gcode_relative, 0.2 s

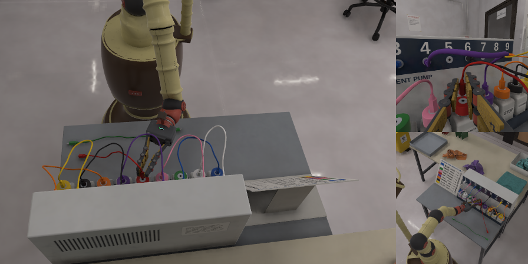R 705 147 884, 98 -21 1, -21 -98 2, 14. Base. Camera 1243 291 1904, -57 1 -82, -10 99 8

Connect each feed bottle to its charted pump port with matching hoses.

G91 G1 X0.6 Y-0.1 Z-4.7 A0.0 B0.0 C0.0 S0.0
